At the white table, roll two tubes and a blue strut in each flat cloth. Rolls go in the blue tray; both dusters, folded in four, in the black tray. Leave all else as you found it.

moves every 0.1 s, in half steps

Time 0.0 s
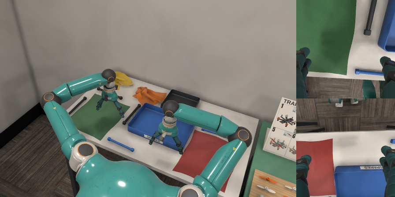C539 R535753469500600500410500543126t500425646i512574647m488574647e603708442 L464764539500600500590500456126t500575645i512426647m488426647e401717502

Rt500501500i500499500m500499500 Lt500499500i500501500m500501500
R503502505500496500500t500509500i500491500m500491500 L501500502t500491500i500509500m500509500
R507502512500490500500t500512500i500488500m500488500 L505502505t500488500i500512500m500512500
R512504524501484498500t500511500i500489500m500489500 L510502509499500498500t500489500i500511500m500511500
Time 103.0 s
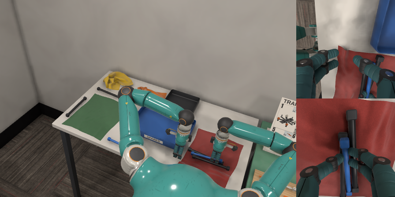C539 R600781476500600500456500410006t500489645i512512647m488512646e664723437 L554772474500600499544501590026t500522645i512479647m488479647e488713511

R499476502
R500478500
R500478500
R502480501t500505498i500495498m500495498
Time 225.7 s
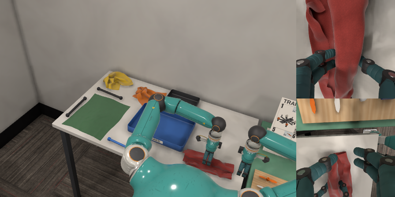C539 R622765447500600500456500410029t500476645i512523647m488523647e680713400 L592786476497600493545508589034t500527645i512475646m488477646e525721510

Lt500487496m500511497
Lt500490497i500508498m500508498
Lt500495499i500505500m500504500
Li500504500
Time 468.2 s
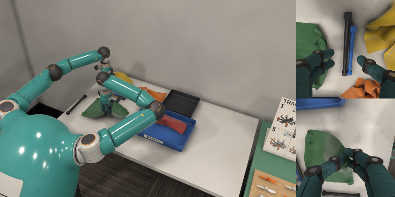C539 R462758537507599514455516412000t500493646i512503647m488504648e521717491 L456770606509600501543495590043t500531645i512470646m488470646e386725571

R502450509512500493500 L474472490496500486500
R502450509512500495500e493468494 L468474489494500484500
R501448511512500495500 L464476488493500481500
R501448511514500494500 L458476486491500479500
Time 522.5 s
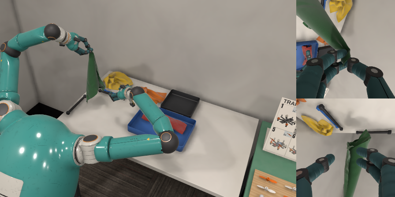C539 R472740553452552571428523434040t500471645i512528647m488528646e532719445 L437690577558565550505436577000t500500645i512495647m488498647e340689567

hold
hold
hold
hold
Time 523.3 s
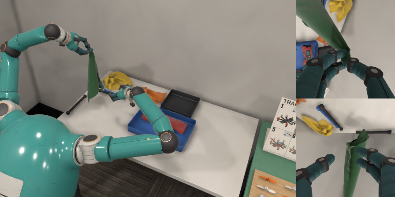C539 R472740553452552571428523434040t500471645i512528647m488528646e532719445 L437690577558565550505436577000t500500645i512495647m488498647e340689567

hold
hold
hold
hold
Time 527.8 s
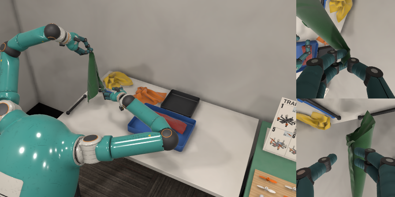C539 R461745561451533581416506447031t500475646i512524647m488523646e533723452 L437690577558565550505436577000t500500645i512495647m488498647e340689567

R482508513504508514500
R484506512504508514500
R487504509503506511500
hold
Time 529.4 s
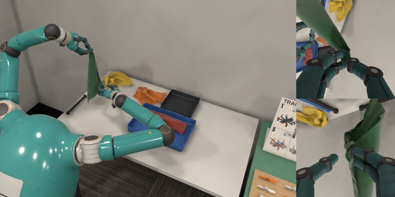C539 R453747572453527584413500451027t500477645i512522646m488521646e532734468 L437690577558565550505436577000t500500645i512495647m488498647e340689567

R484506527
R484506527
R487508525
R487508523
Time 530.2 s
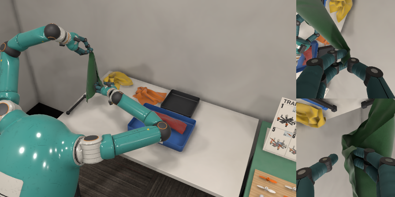C539 R448749581453527584413500451028t500477645i512522646m488522646e529739479 L437690577558565550505436577000t500500645i512495647m488498647e340689567

hold
R500500500
hold
hold
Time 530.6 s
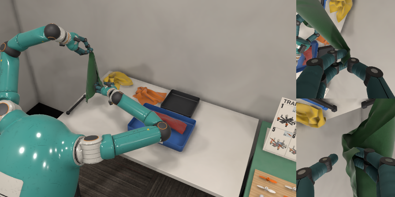C539 R448749581453527584413500451028t500477645i512522646m488522646e529740479 L437690577558565550505436577000t500500645i512495647m488498647e340689567

hold
hold
hold
hold
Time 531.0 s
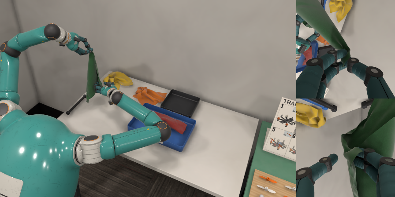C539 R448749581453527584413500451028t500477645i512522646m488522646e529740479 L437690577558565550505436577000t500500645i512495647m488498647e340689567

hold
hold
hold
hold
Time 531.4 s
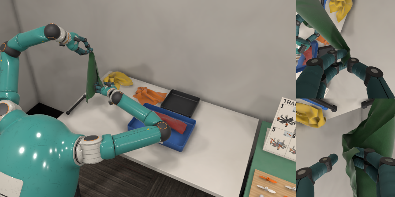C539 R448749581453527584413500451028t500477645i512522646m488522646e529740479 L437690577558565550505436577000t500500645i512495647m488498647e340689567

hold
hold
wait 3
R501500498t500505500i500495500m500496500
hold
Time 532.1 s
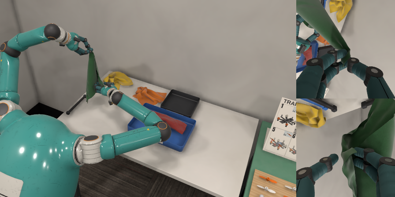C539 R448749581453527584413500451024t500479645i512520647m488521646e529739479 L437690577558565550505436577000t500500645i512495647m488498647e340689567

R503498497m500496500
Rt500505500i500495500m500495500
Ri500495500
Rt500505500i500495500m500495500
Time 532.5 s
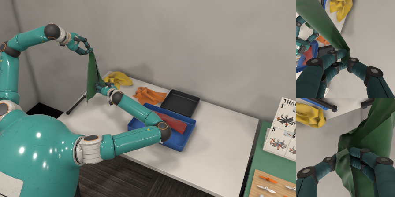C539 R449749580453527584413500451015t500484645i512515647m488516646e529739479 L437690577558565550505436577000t500500645i512495647m488498647e340689567

Rt500505500i500495500m500495500
Rt500505500i500495500m500495500
Rt500505500i500495500m500495500
Rt500505500i500495500m500495500
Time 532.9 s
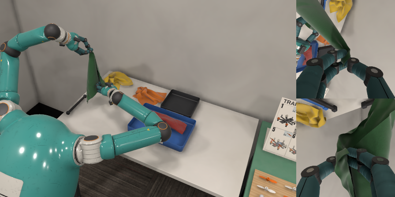C539 R449749580453527584413500451003t500490645i512510647m488511647e529739479 L437690577558565550505436577000t500500645i512495647m488498647e340689567

Rt500505500i500495500m500495500
Rt500505500i500495500m500495500
Rt500505500i500495500m500495500
Rt500505500i500494500m500495500
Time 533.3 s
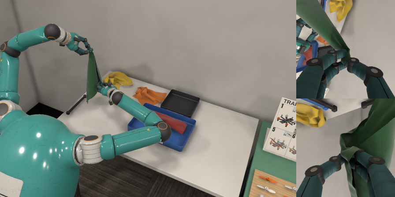C539 R449749580453527584413500451000t500494646i512506648m488506647e529739479 L437690577558565550505436577000t500500645i512495647m488498647e340689567

Rm500494499
Rt500508496i500492496m500494497
Rt500519490i500484492m500486493
Rt500528483i500477487m500479489
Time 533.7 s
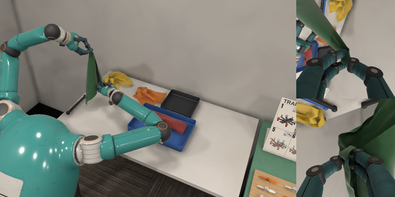C539 R449749580453527584413500451000t500495647i512505648m488504647e529739479 L437690577558565550505436577000t500500645i512495647m488498647e340689567

Rt500529482i500476487m500478488
hold
hold
hold
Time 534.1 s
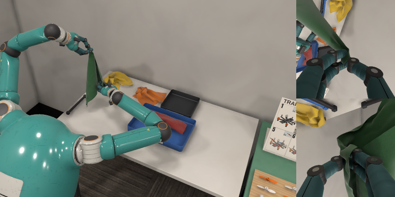C539 R449749580453526584413500451000t500497646i512502647m488503647e529739479 L437690577558565550505436577000t500500645i512495647m488498647e340689567

hold
hold
hold
hold
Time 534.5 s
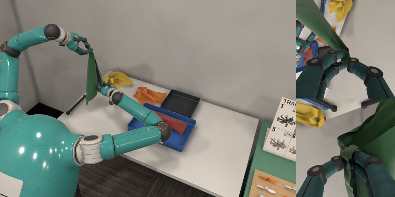C539 R449749580453526584413500451000t500497646i512502647m488503647e529739479 L437690577558565550505436577000t500500645i512495647m488498647e340689567

hold
hold
hold
hold
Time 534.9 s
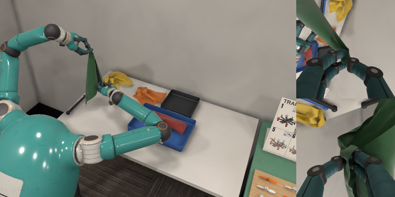C539 R449749580453526584413500451000t500497646i512502647m488503647e529739479 L437690577558565550505436577000t500500645i512495647m488498647e340689567

hold
hold
hold
hold
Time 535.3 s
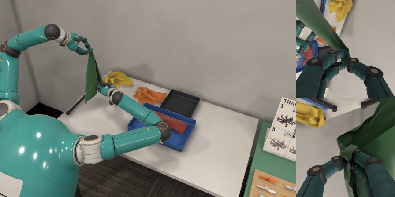C539 R449749580453526584413500451000t500497646i512502647m488503647e529739479 L437690577558565550505436577000t500500645i512495647m488498647e340689567

hold
hold
hold
hold
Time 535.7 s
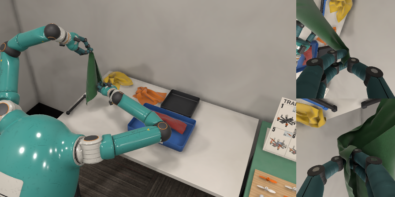C539 R449749580453527584413500451000t500498646i512502647m488504647e529739479 L437690577558565550505436577000t500500645i512495647m488498647e340689567

hold
hold
hold
hold
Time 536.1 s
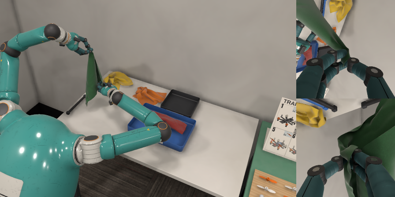C539 R449749580453527584413500451000t500498646i512501647m488503647e529739479 L437690577558565550505436577000t500500645i512495647m488498647e340689567

hold
hold
hold
R507496498499500496500 L499502502
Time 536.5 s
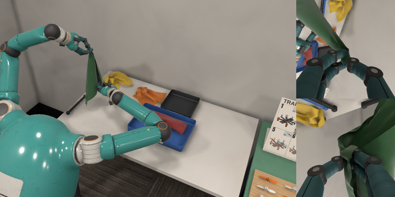C539 R449749580453527584413500451000t500498645i512501647m488504647e529739479 L437690577558565550505436577000t500500645i512495647m488498647e340689567

R516492496498500491500 L498502506502500501500
R521488493499500489500 L498504508
R523486494497500489500 L497504510
R524482494497500489500 L497504510
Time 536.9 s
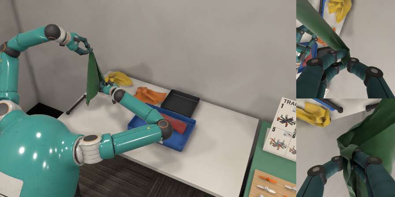C539 R453746579456532584413506451000t500498645i512501647m488504647e530733476 L436691579558564550505436577000t500500645i512495647m488498647e339689567

R524482494496500486500 L497504510
R524478494496500484500 L497506512501500502500
R523478494496500484500 L497506512
R524480494496500484500 L497506512
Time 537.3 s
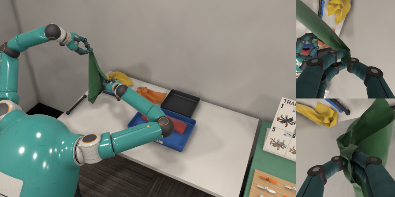C539 R458743578459538583414513451000t500498645i512501647m488503647e530725472 L435692581557565551505435576000t500500645i512495647m488498647e338690568

R527480493497500482500 L497506512e490500499
R529482494495502482500 L494506513
R529482494495502482500 L494506513501500502500
R531480494495500480500 L496508513
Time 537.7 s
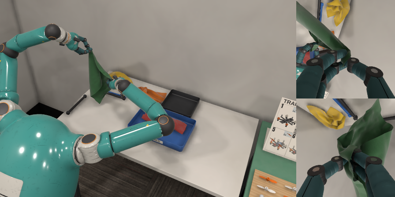C539 R465738576466546582416524451000t500498646i512501646m488504647e530719469 L434694584556565551506435576000t500500645i512495647m488498647e336691568

R530478496495500480500 L498506514
R528478496495500480500 L496506515
R526476495495500480500 L494508515501500502500
R526472495495502480500 L494508513
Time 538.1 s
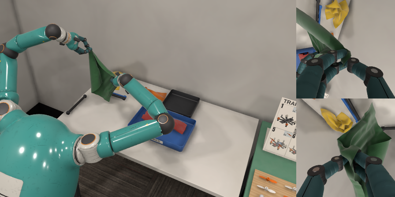C539 R471733575473553580421535450000t500498646i512501646m488504647e529715468 L433695587556565551507435575000t500500645i512495647m488498647e335692569

R524470496495502480500 L496506513
R522468496495500480500 L496506515
R521468498495500480500 L496508515501500502500
R519466499495502480500 L496508513
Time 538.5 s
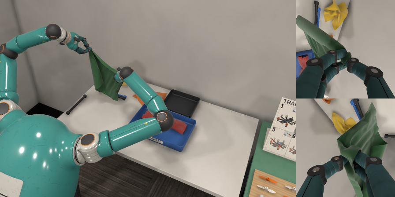C539 R476727574482559579426545449000t500498646i512501646m488504647e528711469 L433697590555566552508434575000t500500645i512495647m488498647e335693569

R517466499495502480500 L496508513
R513464499495500480500 L496506515
R512464501495500480500 L496506515501498502500
R510464501495502480500 L496506513
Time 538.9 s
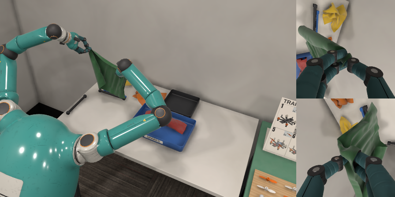C539 R479719574492564576433553448000t500498646i512501646m488504647e526707472 L432698593554566552508434575000t500500645i512495647m488498647e334694570

R508464502495502480500 L497506512
R507464504497502482500e483474516 L494506513
R505466504497500482500e482472513 L494506513502500501500
R503466503497500482500 L497506512
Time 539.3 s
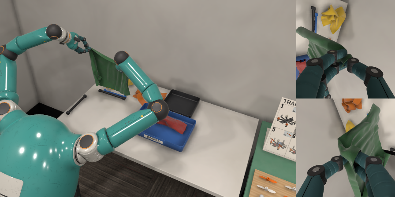C539 R481712575501567575441561447000t500498646i512501646m488504647e522702475 L431699596554566553508433574000t500500645i512495647m488498647e333696570

R501466504496502484500 L497506510
R499468504496502484500 L497506512499500502500
R498470506498500485500 L497506512
R498472506498500487500 L497506510
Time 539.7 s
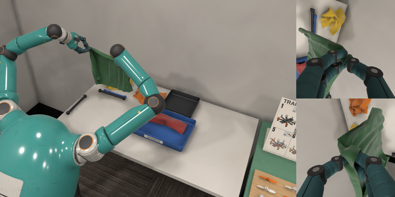C539 R481705576509568573448566446000t500497646i512500646m488504647e518698479 L430701598553566553509434574000t500500645i512495647m488498647e333697570

R499474504497500489500 L498504508502500501500
R497478503497500489500 L498502508
R497480503499502489500 L498502506
R497490503 L499502504499500502500
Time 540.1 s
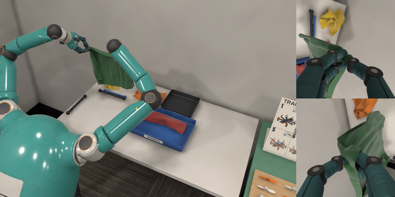C539 R480700576514568572452568445000t500498646i512500646m488504647e515694483 L430701600553566553509433574000t500500645i512495647m488498647e332697571

hold
R500500500i500481489
hold
hold
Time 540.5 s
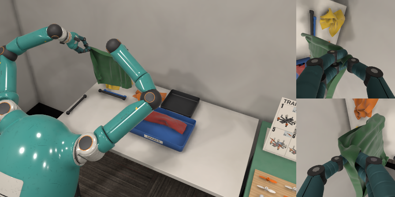C539 R480700576515568572452569445000t500498646i512500646m488504647e514694483 L430702600553567553509433574000t500500645i512495647m488498647e332697571

hold
hold
hold
hold
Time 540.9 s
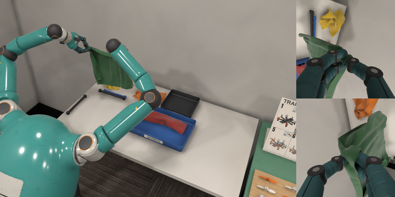C539 R480700576515568572452569445000t500498646i512500646m488504647e514694483 L430702600553566553509433574000t500500645i512495647m488498647e332697571

hold
hold
hold
hold
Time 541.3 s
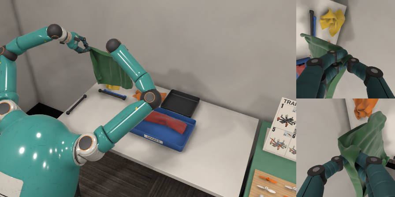C539 R480700576515568572452569445000t500498646i512500646m488504647e514694483 L430702600553566553509433574000t500500645i512495647m488498647e332697571

hold
hold
hold
hold
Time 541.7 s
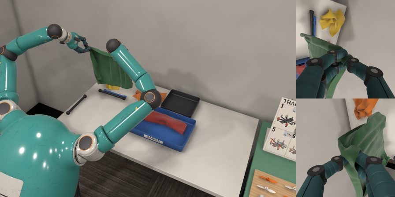C539 R480700576515568572452569445000t500498646i512500646m488504647e514694483 L430702600553566553509433574000t500500645i512495647m488498647e332697571

hold
hold
hold
hold
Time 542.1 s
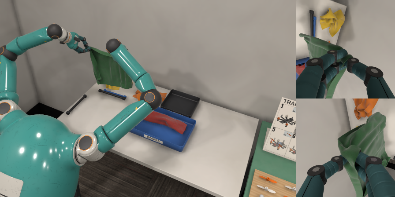C539 R480700576515568572452569445000t500498646i512500646m488504647e514694483 L430702600553566553509433574000t500500645i512495647m488498647e332697571

hold
hold
hold
hold
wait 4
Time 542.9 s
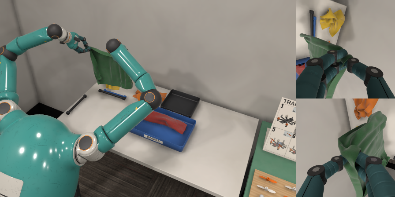C539 R480700576515568572452569445000t500498646i512500646m488504647e514694483 L430702600553566553509433574000t500500645i512495647m488498647e332697571

hold
hold
hold
hold
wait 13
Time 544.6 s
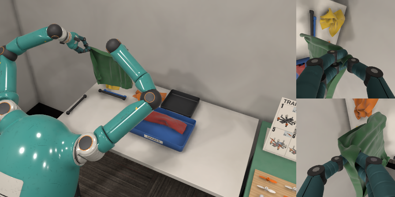C539 R480700576515568572452569445000t500498646i512500646m488504647e514694483 L430702600553566553509433574000t500500645i512495647m488498647e332697571

hold
hold
hold
hold
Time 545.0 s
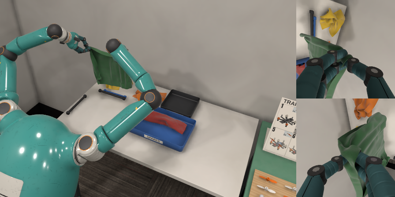C539 R480700576515568572452569445000t500498646i512500646m488504647e514694483 L430702600553566553509433574000t500500645i512495647m488498647e332697571

hold
hold
hold
hold
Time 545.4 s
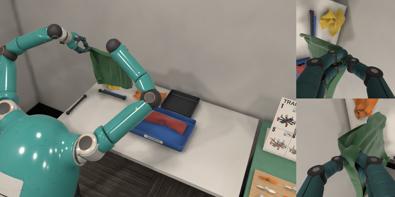C539 R480700576515568572452569445000t500498646i512500646m488504647e514694483 L430702600553566553509433574000t500500645i512495647m488498647e332697571

hold
hold
hold
hold
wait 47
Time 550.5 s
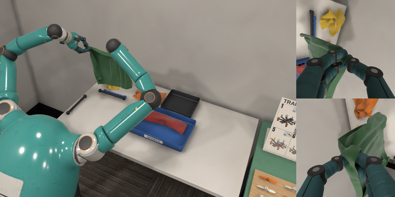C539 R480700576515568572452569445000t500498646i512500646m488504647e514694483 L430702600553566553509433574000t500500645i512495647m488498647e332697571

hold
hold
hold
hold
hold
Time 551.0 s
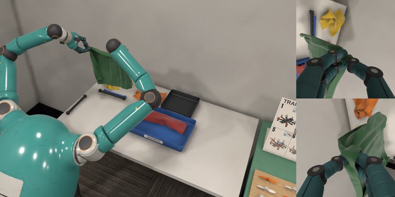C539 R480700576515568572452569445000t500498646i512500646m488504647e514694483 L430702600553566553509433574000t500500645i512495647m488498647e332697571

hold
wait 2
R501512502498498501500 L501512502499502502500
R503524503494498500500 L501524502497502503500
R503532505494498500500 L501532504495502503500
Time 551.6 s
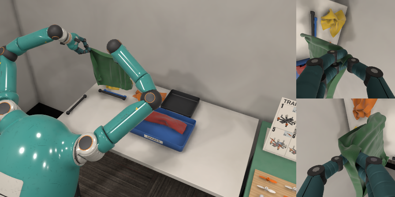C539 R481703577514569571452567443000t500498646i512500646m488504647e515695483 L430704600552568552511434575000t500500645i512495647m488498647e332698571

R501534504493498502500 L501534504495502503500
R501536502493498502500 L501536504495502505500e495506503
R501536502491498502500 L503538503493502504500
R501540502491498502500 L501540502493504504500
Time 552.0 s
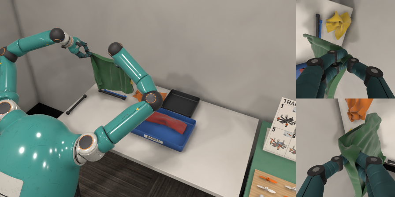C539 R481710577512573567453563439000t500498646i512500646m488504647e516697484 L430712601551571548514438577000t500500645i512495647m488498647e331700572

R501542502491498502500 L501542502494504507500
R501542502491498502500 L501544502494504507500
R500542500489496501500e503510503 L502544501492504506500
R498546499489496503500e501506502 L499546502492502506500
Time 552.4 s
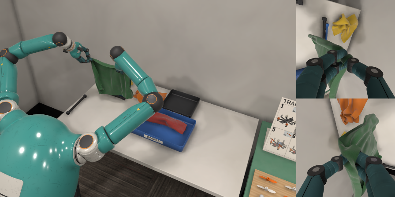C539 R481720578510578562453558434000t500498646i512500646m488504647e517700485 L430721601549576543519443580000t500500645i512495647m488498647e331704573

R499546498489498503500 L498546499491502508500
R496546491487498502500 L494546490491504510500
R491546481487496502500 L491546481491504510500
R487546473487496501500 L487546473491504510500
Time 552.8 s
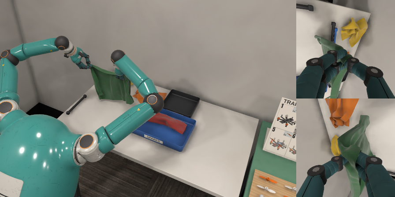C539 R480730575507583555453551428000t500497646i512500646m488504647e518702486 L429731599545581537524449583000t500500645i512495647m488498647e331706575

R486544469487498501500 L486546469490504512500
R484544468485498502500 L485544466490504512500
R485542466485498502500 L485542466490504512500e496500499
R483540466487498502500 L483542464490502512500
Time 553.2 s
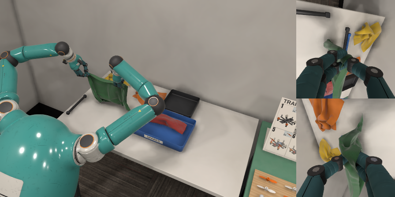C539 R477739568505589546454543422000t500497646i512500646m488504647e519705485 L426741592539587530530457585000t500500645i512495647m488498647e330708575

R481538463487498502500 L484540462493502510500
R482538462487498502500 L482540462493504510500
R482538462487498501500 L482540462490504512500
R480538459487498501500e504502495 L482538460490502512500
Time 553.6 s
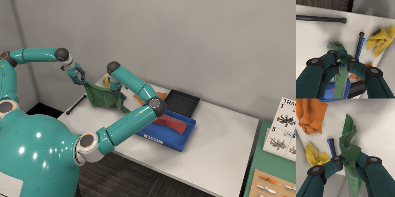C539 R472748560504592538455536418000t500497646i512500646m488504647e520707484 L421750583532592524535465587000t500500645i512495647m488498647e329709575

R480538459485498502500e501498496 L482538460490502512500
R480536459485498502500e502504499 L480538459491502510500
R482536462487498501500e504508499 L480538459493502510500
R482536462489500501500 L482538462493502510500
